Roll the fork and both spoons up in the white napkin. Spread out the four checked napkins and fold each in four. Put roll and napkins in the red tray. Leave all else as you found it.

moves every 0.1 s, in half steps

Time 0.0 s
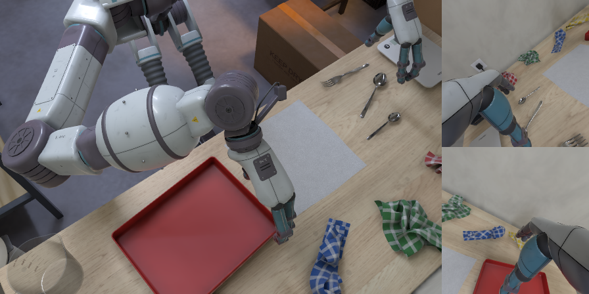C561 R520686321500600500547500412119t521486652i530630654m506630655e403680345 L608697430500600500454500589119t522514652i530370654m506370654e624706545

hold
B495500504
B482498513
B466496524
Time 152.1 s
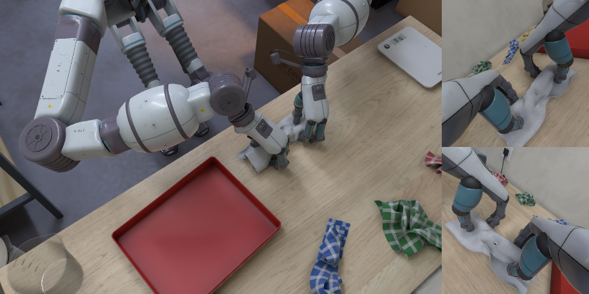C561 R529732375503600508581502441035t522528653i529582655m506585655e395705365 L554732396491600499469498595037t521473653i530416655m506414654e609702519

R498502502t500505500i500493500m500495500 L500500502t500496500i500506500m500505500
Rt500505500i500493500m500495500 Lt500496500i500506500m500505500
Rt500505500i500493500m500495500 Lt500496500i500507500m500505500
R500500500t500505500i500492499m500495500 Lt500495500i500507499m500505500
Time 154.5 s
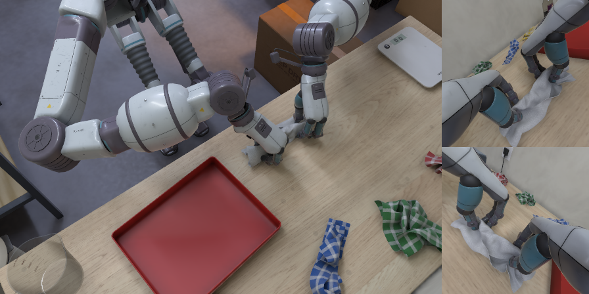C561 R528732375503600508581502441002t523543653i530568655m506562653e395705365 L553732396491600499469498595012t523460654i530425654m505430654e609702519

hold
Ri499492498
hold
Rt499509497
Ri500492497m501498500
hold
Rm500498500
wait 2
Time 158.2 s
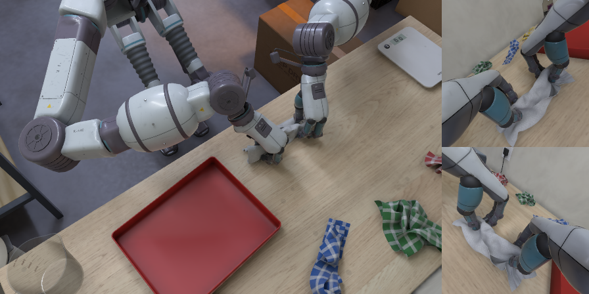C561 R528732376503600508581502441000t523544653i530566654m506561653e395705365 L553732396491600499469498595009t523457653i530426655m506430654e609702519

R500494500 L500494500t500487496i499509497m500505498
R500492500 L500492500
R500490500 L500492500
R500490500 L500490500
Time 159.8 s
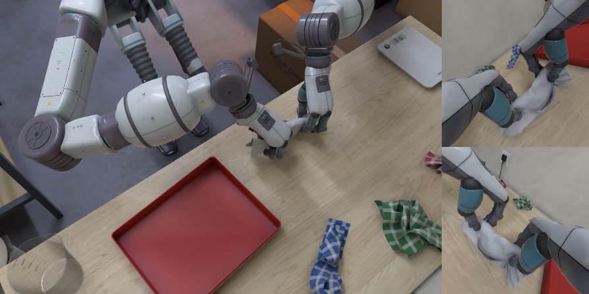C561 R529723375503600508581502441000t523544653i530566655m506561654e397701364 L554723395491600499469498595008t523457653i529426655m506430654e610697517

R500492498 L502492498
R500494498
hold
hold
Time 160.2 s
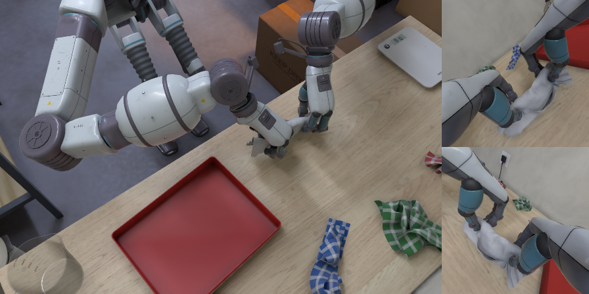C561 R529721374503600508581502441000t523544653i530566655m506561654e398700364 L555722395491600499469498595008t523457653i529426654m506430654e610697517

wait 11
L500498500
hold
hold
R500502498 L502502498
R502506496 L502506496
R505512494 L505510494
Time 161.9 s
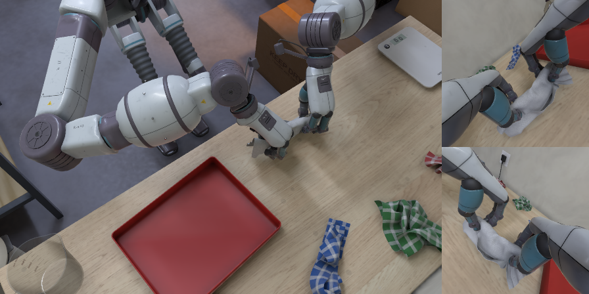C561 R530722374503600508581502441000t523544653i530566655m506561654e398701364 L555722394491600499469498595008t523457653i529426655m506430654e610697516

R507516493 L507514493
R507516491 L509514491
R509516489 L509514489
R509514489 L507514489
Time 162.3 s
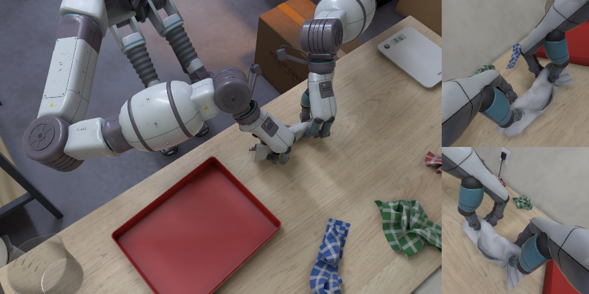C561 R531725372503600508581502441000t523545653i530566655m506561654e398702364 L556725392491600499469498595008t523457653i529426655m506430654e609698516

R507512489 L507512491
R507510491 L507510491
R507510491 L507508491
R509510491 L509510491
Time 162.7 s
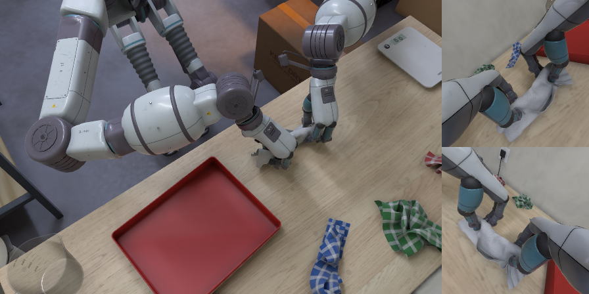C561 R533728369503600508581502441000t523545653i530566655m506561654e399704364 L558728390491600499469498595008t523457653i529426655m506430654e609700515

R509510489 L509510489
R507510489 L507508489
R507510489 L507508489
R507510491 L507508491
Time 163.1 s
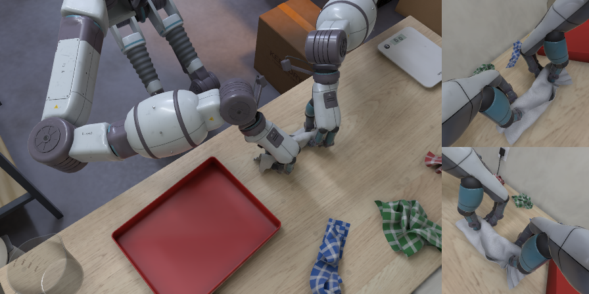C561 R534730367503600508581502441000t523544653i530566655m506561654e400705365 L559729388491600499469498595008t523457653i529426655m506430654e608701514

R507508491 L507508491
R507506491 L507506491
R507506491 L507504493
R505506492 L507504495
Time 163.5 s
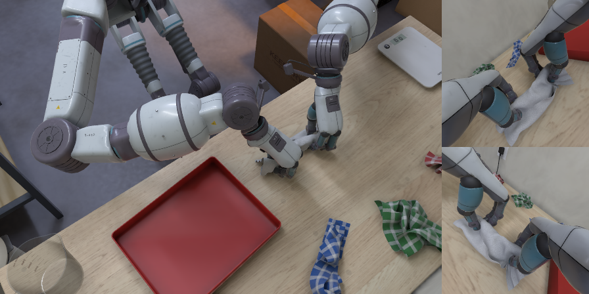C561 R536732365503600508581502441000t523545653i530566655m506561654e401705365 L561731386491600499469498595008t523457653i529426655m506430654e608701513

L505504494e500494498
R502500498
hold
hold
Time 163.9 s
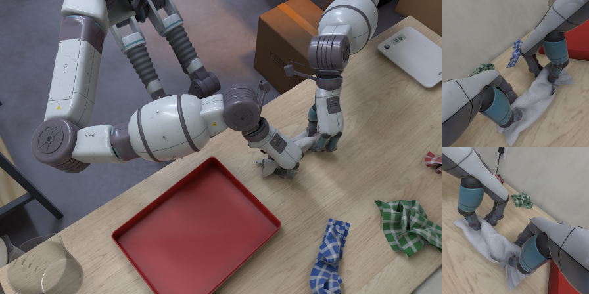C561 R536732365503600508581502441000t523544653i530566655m506561654e402706365 L561731385491600499469498595008t523457653i529426655m506430654e608701513

R500500500
hold
Rt499510497i500493497m500500499 Lt499490497i500507498m500502499
Rt499501499i500503499m499509501 Lt499500499i500499499m500494500
Rt498491500i500514500m499515501 Lt498509500i501491500m500490500
